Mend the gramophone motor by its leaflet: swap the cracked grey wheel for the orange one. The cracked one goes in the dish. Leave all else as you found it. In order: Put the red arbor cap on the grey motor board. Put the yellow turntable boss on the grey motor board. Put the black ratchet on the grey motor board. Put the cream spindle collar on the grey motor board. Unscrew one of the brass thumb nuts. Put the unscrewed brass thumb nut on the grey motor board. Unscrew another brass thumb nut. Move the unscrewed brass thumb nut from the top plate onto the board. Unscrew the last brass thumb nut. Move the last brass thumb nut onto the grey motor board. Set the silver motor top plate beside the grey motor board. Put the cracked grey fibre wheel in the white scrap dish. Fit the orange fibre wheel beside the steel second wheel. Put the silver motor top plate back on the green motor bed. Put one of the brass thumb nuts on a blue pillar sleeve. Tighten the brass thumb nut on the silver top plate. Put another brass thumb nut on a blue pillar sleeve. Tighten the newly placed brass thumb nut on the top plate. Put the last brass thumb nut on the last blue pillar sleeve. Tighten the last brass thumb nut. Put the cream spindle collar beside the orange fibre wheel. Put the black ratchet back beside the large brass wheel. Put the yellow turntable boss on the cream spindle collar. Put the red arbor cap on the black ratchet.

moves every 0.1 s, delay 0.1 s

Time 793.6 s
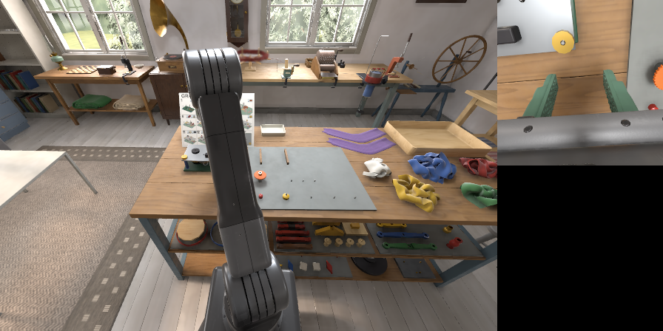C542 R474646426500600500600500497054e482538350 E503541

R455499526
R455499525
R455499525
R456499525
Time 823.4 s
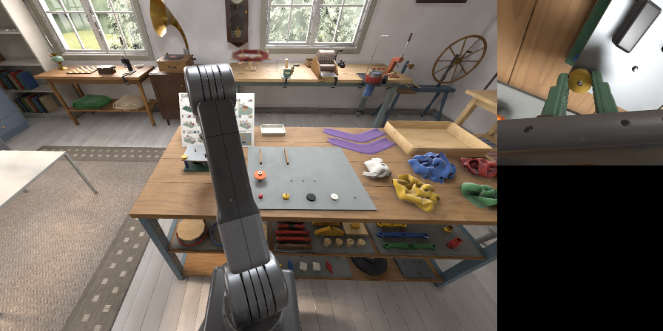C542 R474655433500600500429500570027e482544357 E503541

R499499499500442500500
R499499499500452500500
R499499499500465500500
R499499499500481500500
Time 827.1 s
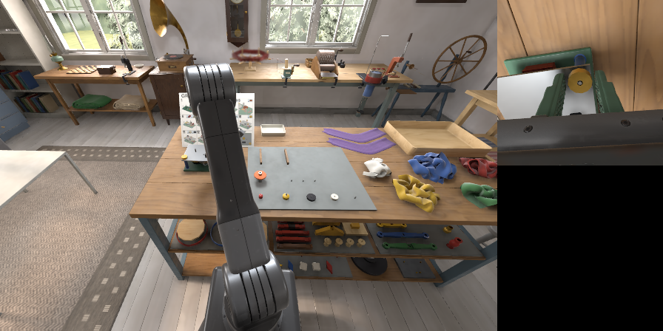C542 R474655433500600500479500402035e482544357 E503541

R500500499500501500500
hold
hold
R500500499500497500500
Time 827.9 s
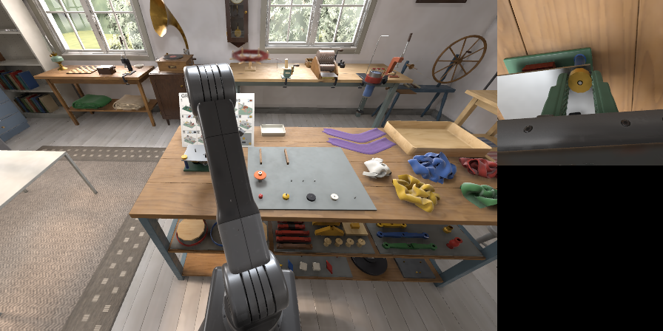C542 R474655433500600500509500400026e482544357 E503541

R500499500500440500500
R500499500500440500500
R500499500500440500500
R500499500500440500500
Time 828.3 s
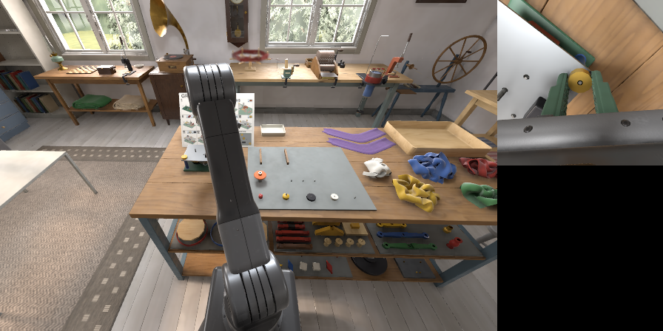C542 R474655433500600500582500443026e482544357 E503541

R500499500500440500500
R500499500500440500500
R500499500500439500500
R499499500500439500500
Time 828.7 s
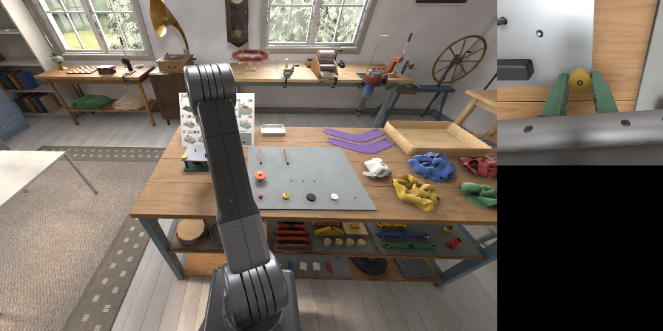C542 R474655433500600500596500527026e482544357 E503541

R499499500500440500500
R499499500500440500500
R499499500500440500500
R499500500500440501500
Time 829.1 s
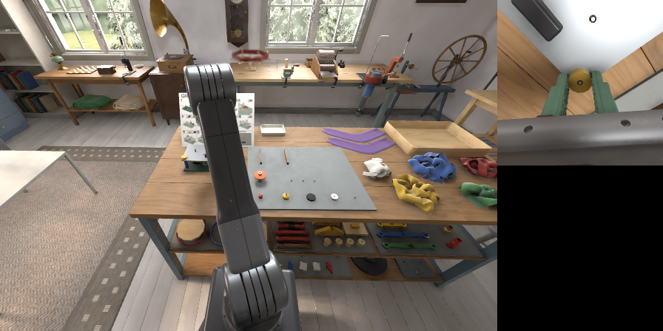C542 R475655433500600500540500592026e482544357 E503541

R499500500500439501500
R499499499500439500500
R499499499500440500500
R499499499500440500500
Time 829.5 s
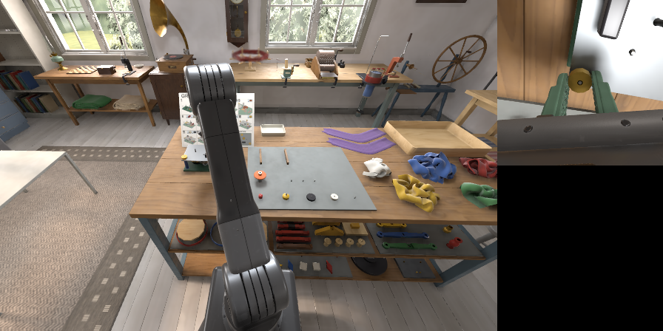C542 R475655433500600500454500589026e482544357 E503541

R499499499500440500500
R499499499500441500500
R499499499500447500500
R499499499500457500500
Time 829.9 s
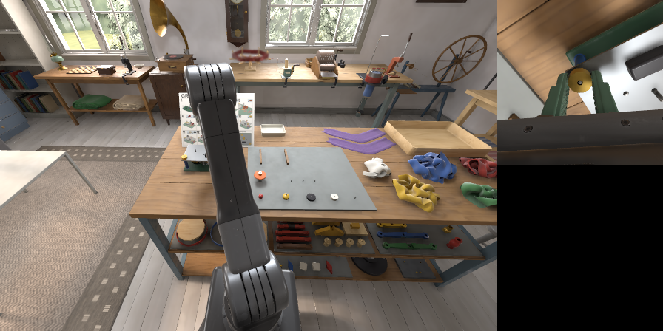C542 R474655433500600500402500522026e482544357 E503541

R499500499500475500500
R499500499500491500500
hold
hold
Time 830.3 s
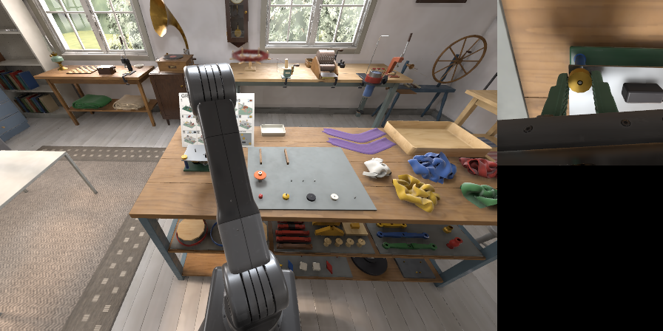C542 R474655433500600500400500491026e482544357 E503541

R499500499500500500514
R499500499500500500509
hold
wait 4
R501499499
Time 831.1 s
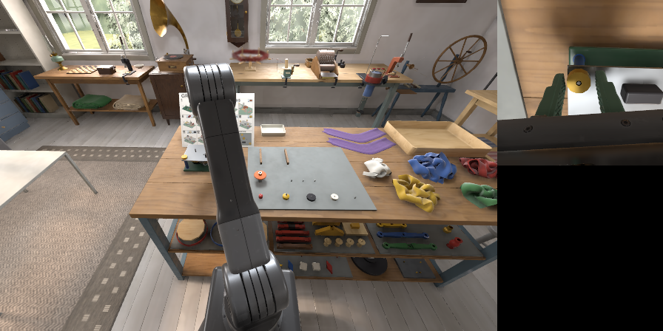C542 R474655433500600500400500491035e482544357 E503541

R501498499500509500500
R501499499500525500500
R501499499500541500500
R501499499500552500500
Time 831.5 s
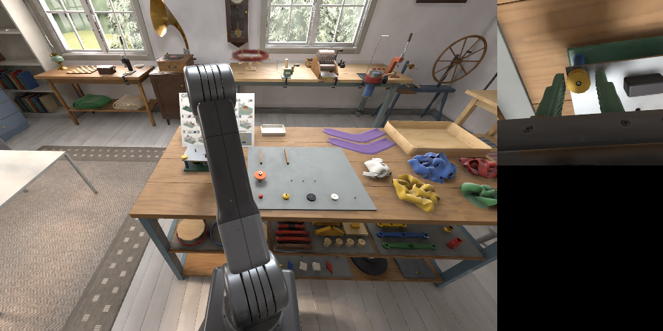C542 R474655433500600500403500525035e482544357 E503541

R501499499500558500500
R500499499500560500500
R500499499500560500500
R500499499500560500500
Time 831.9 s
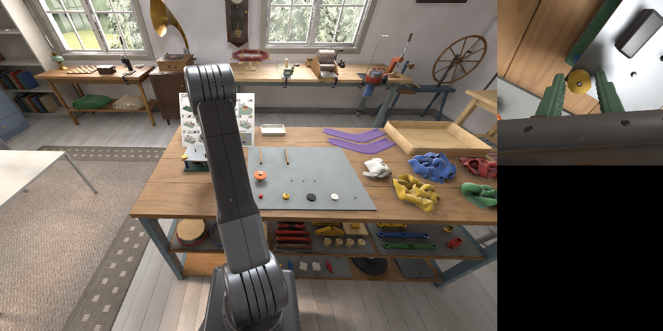C542 R474655433500600500456500590035e482544357 E503541

R501499499500560500500
R501499499500560500500
R501499499500560500500
R501499499500560500500
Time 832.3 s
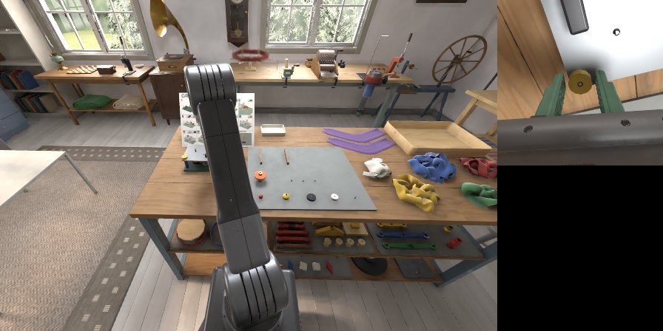C542 R474655433500600500542500591035e482544357 E503541

R501499499500560500500
R500499499500560500500
R500500499500560500500
R500500499500559500500
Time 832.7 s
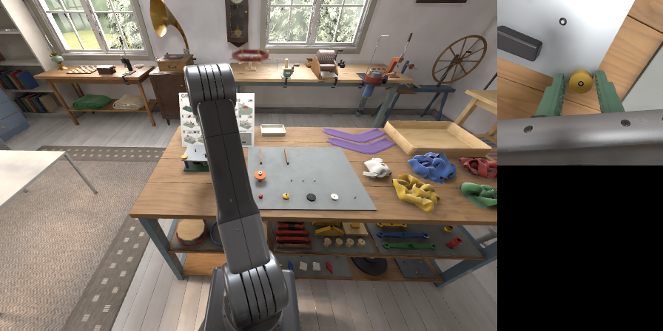C542 R474655433500600500597500524035e482544357 E503541

R501499499500559500500
R501499499500560500500
R501499499500560500500
R500499499500560500500
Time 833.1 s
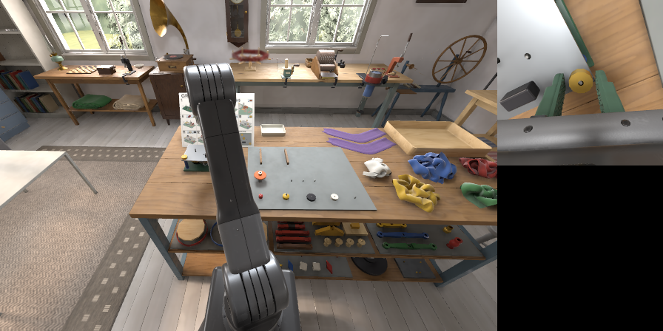C542 R474655433500600500581500441035e482544357 E503541

R500499499500560500500
R501499499500560500500
R501499499500556500500
R501499499501548500500
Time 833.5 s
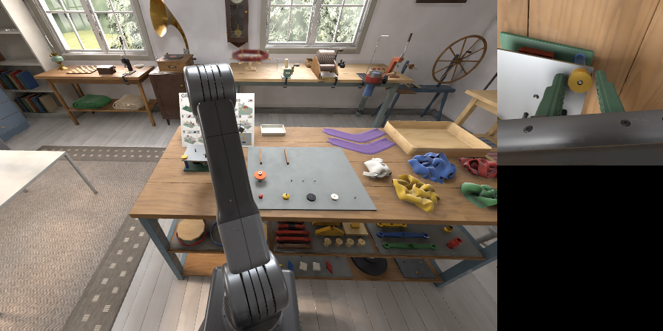C542 R474655433500600499507499400035e482544357 E503541

R500499499501533500465
R500499499500516500500
hold
hold
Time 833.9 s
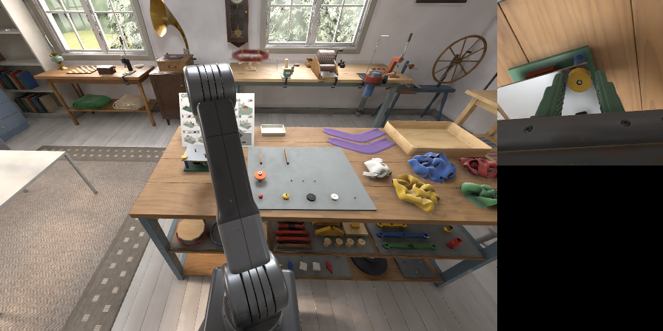C542 R474655433500600500476500403034e482544357 E503541

hold
hold
R501499499500491500500
R501499499500475500500
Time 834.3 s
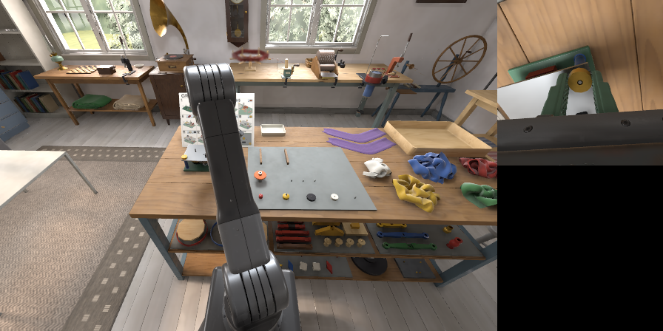C542 R474655433500600500481500402027e482544357 E503541

R501499499500459500500
R501499499500447500500
R501499499500442500500
R501499500500441500500
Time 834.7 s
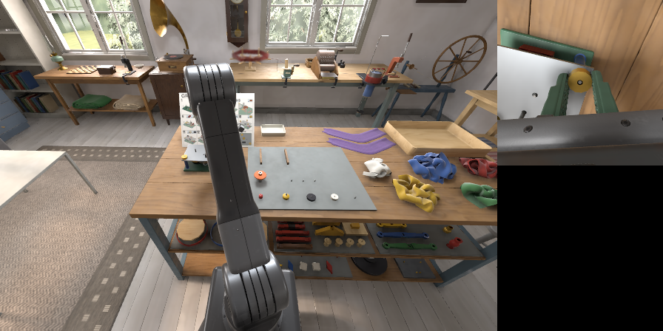C542 R474655433500600500550500414027e482544357 E503541

R500499500500440500500
R500499500500440500500
R500499500500440500500
R500499500500440500500
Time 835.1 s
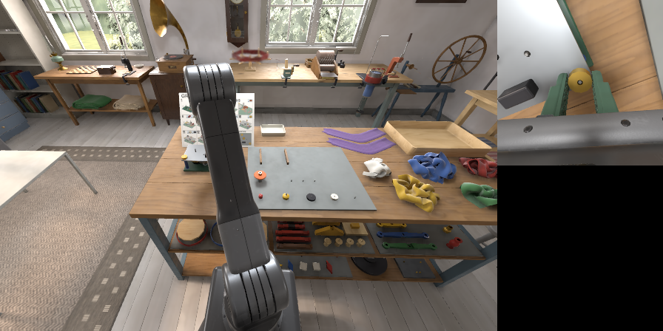C542 R474655433500600500599500484027e482544357 E503541

R500499501500440500500
R500499501500440500500
R499499501500440500500
R499499500500440501500
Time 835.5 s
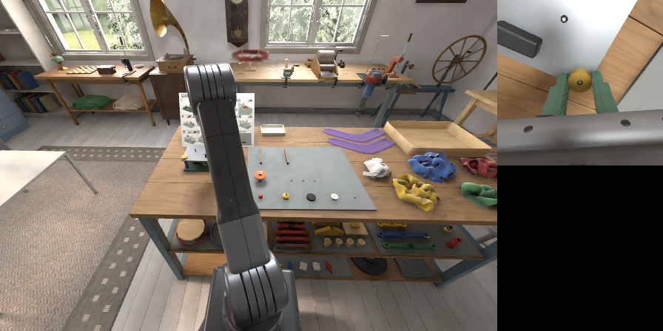C542 R475655433501600500575500566027e482544357 E503541

R499499500500440501500
R499499500500440501500
R498499500500440501500
R498499500500440501500
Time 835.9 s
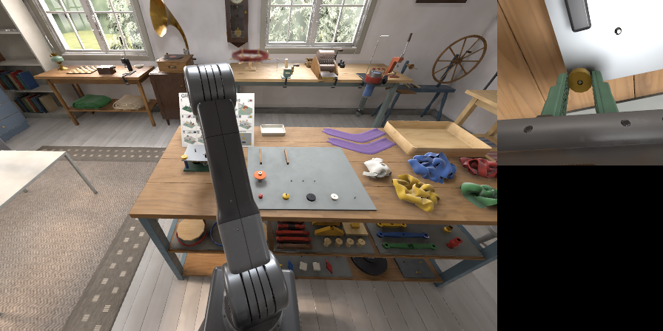C542 R475655433500600500496500600027e482544357 E503541

R498499499500440501500
R498499499500440501500
R499499499500440500500
R499499499500440500500
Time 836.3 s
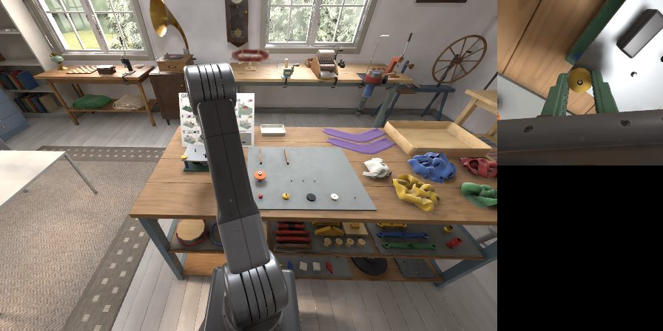C542 R475655433500600500420500560027e482544357 E503541

R499499498499444500500
R499499498499451500500
R499499498500466500500
R499499498500484500500
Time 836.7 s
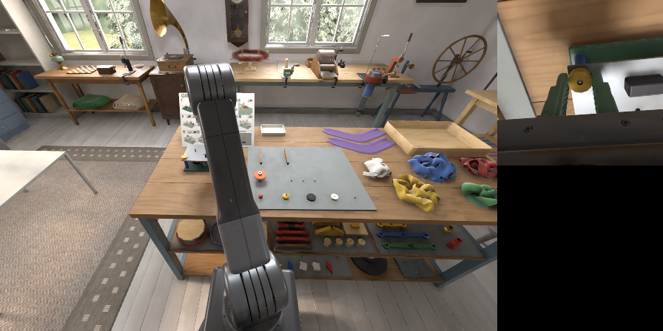C542 R474655433500600500400500495027e482544356 E503541

hold
hold
R500499498499500500514
R500499498499500500508
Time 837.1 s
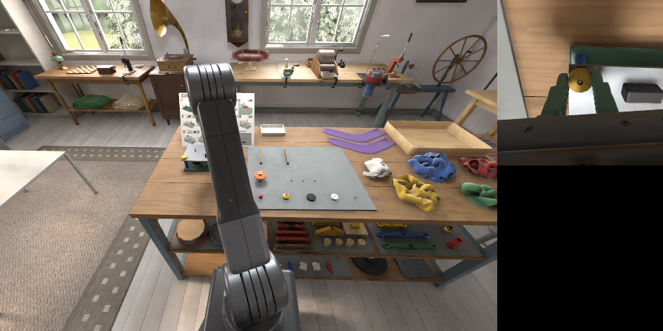C542 R474655433500600500400500490027e482544357 E503541

hold
R499499498500501500500
hold
hold
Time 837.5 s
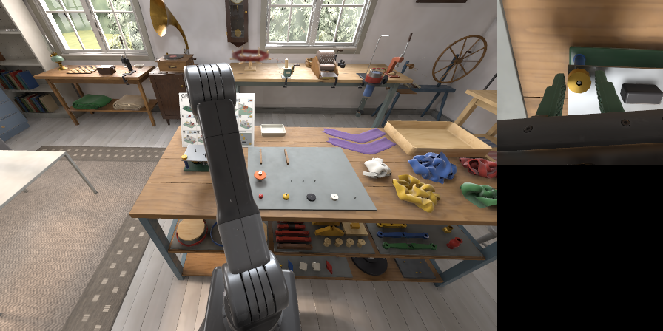C542 R474655433500600500400500491035e482544357 E503541

R501500499500503500500
R501500499500517500500
R501499499500534500500
R501499500500548500500
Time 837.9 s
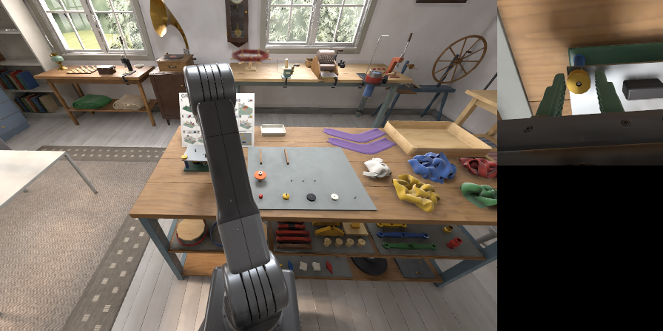C542 R474655433500600500401500516035e482544357 E503541

R501499500500556500500
R500499499500559500500
R500499499501559500500
R500499499501560500500
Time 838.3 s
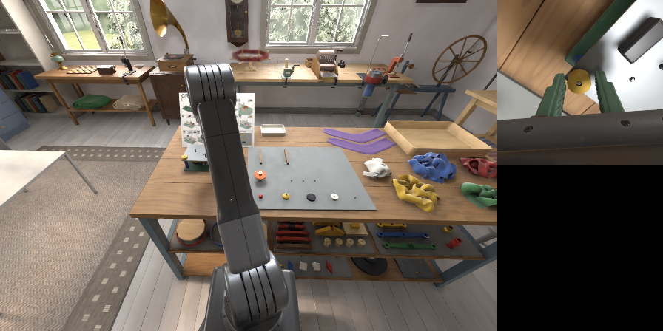C542 R474655433500600500446500584035e482544357 E503541

R501499499500560500500
R501499499500560500500
R501499499500560500500
R500499499500560500500
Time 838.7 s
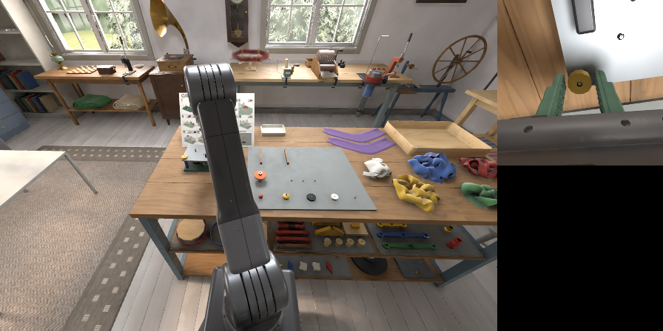C542 R474655433500600500532500595035e482544357 E503541

R500499499500560500500
R500500499500560500500
R501499499500560500500
R501499499500560500500
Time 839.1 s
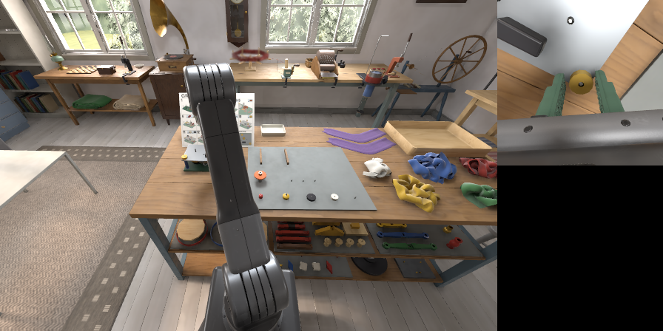C542 R474655433500600500594500535035e482544357 E503541

R501499499500560500500
R500499499501560500500
R500499499501560500500
R501499499500559500500
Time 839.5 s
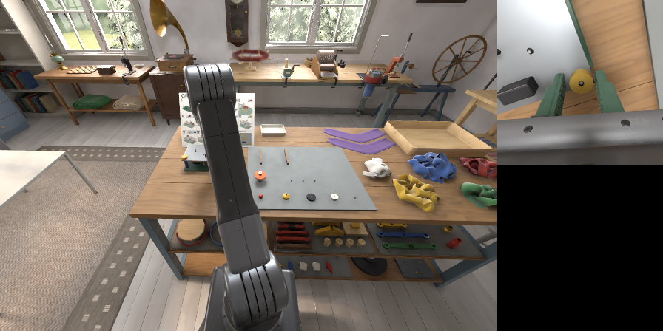C542 R474655433501600500586500450035e482544357 E503541

R501500499500559501500
R501500499500560500500
R501499499500559500500
R500499499501552500500
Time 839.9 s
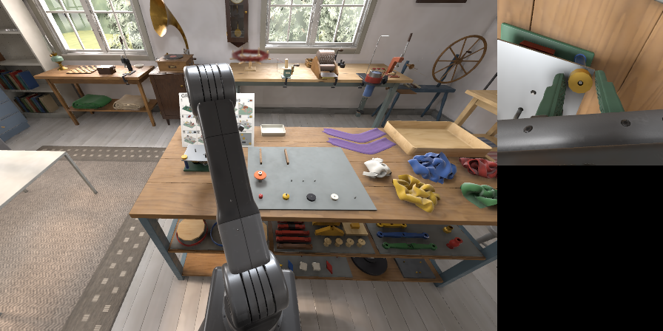C542 R474655433500600499517499401035e482544357 E503541

R500499499501542500465
R500499499500525500500
hold
hold
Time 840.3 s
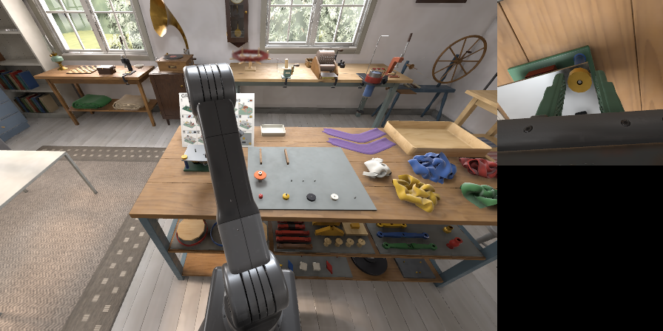C542 R474655433500600500477500403027e482544357 E503541

R501499499
hold
R501499499500498500500
R501499499500484500500
R501499499500466500500
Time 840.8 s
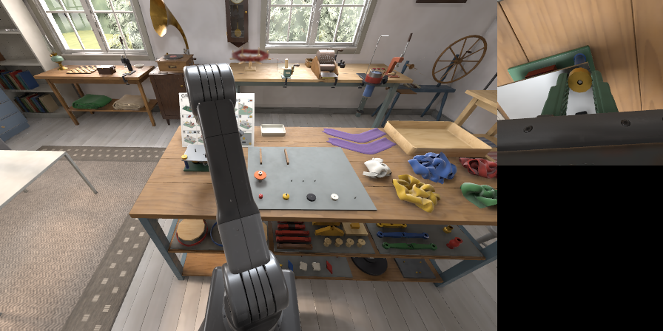C542 R474655433500600500486500401026e482544357 E503541

R501499499500452500500
R501499499500444500500
R501499500500441500500
R501499500500440500500
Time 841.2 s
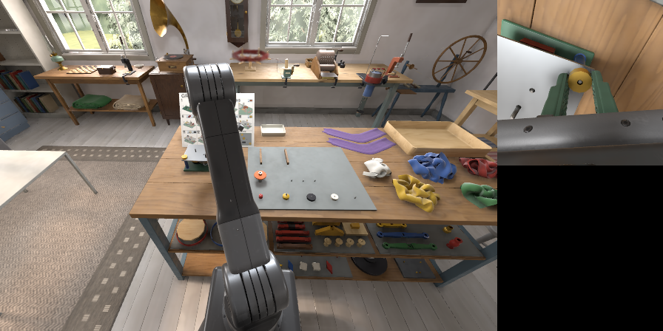C542 R474655433501600500560500420026e482544357 E503541

R501499500500440501500
R500499500500440500500
R500499501500440500500
R500499501500440500500
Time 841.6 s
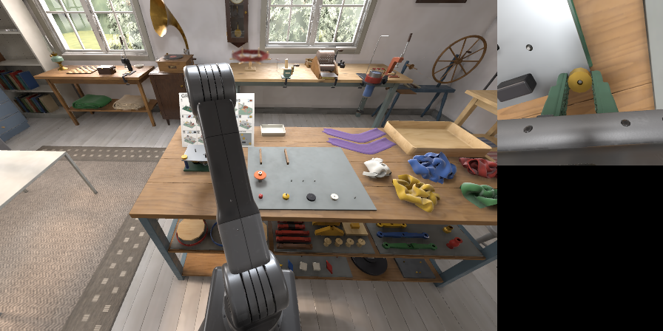C542 R474655433500600500600500495026e482544357 E503541

R500499501501440500500
R499499501501440501500
R499499501500440501500
R499499501501440501500
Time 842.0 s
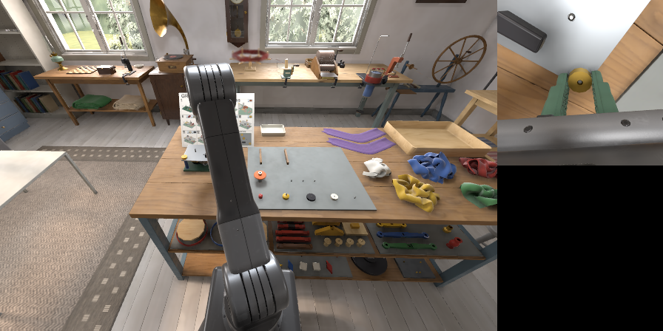C542 R475655433501600499567500574026e482544357 E503541

R498499500501440501500
R498499500500440501500
R498499500500440501500
R498499500500440501500
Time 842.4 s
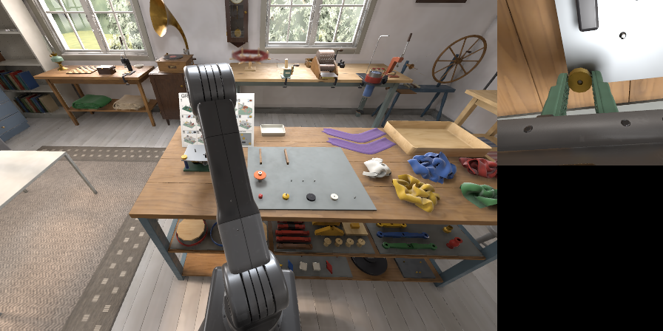C542 R475655433500600500484500599026e482544357 E503541

R498499499500440501500
R498499499500440501500
R498499499500440501500
R498499498500441500500
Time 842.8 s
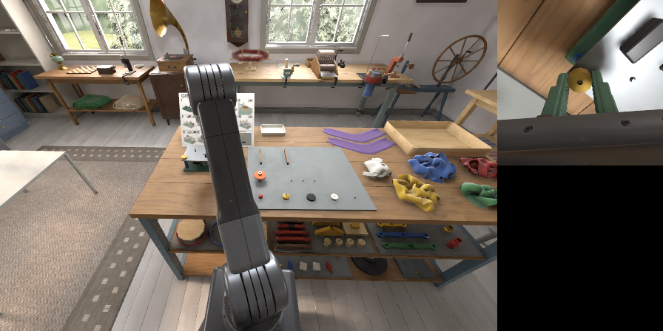C542 R475655433500600500414500550026e482544357 E503541

R499499498500448500500
R499499498499458501500
R499499498499475500500
hold
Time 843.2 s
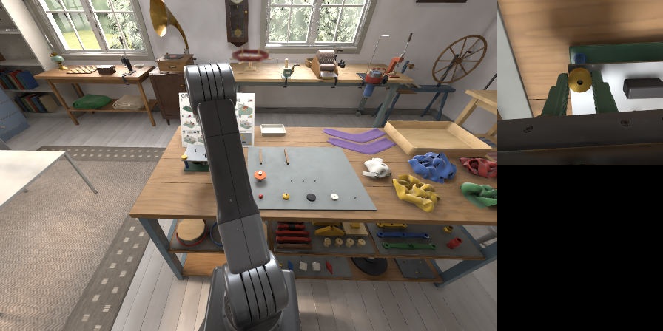C542 R474655433500600500400500492026e482544357 E503541

hold
hold
R499499498500500500514
R499499498500500500508
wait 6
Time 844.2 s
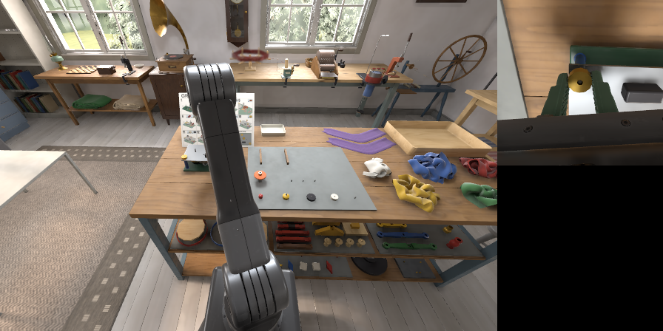C542 R474655433500600500400500490026e482544356 E503541

hold
R501499499
R501499499500510500500
R501499499500526501500
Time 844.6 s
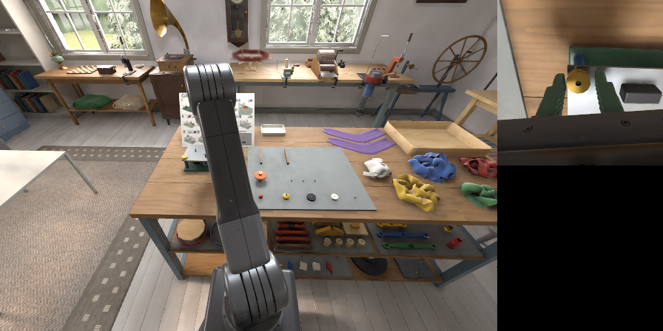C542 R474655433500600500400500492034e482544357 E503541

R501499499500541501500
R501499499500552500500
R500499499500558500500
R500499499500559500500
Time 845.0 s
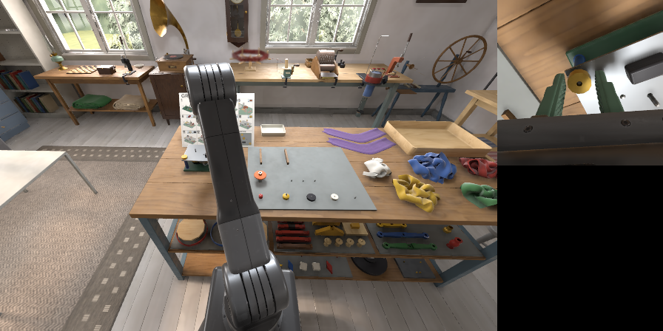C542 R474655433500600500416500554034e482544357 E503541

R501499499500560500500
R501499499500560500500
R500500499500560500500
R500500499500560500500
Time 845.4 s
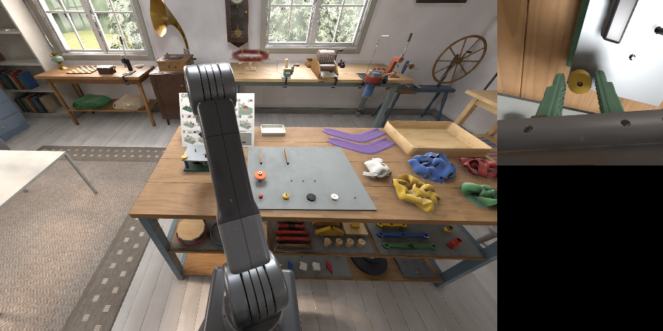C542 R474655433500600500488500599034e482544356 E503541

R501499499500560500500
R501499499500560500500
R501499499500560500500
R500499499500560500500
